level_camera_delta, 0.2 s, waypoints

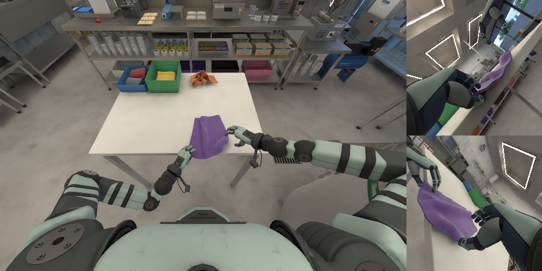R 130 523 329, -30 90 30, -64 -43 64, 50, tips 12 8 104, 17 71 105, 3 71 105, -11 71 102. L -51 596 298, 36 66 66, -31 75 -58, 12, tips 13 -25 105, 18 -52 106, 3 -47 105, -10 -48 102. Base. Head 0 56. Camera 1409, 0 83 56, 100 0 0

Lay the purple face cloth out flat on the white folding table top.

R500500500500500500499t500500500i500500500m500500500r500500500 L499500499500500500490t500495500i500507500m500506500r500505500 B500500500
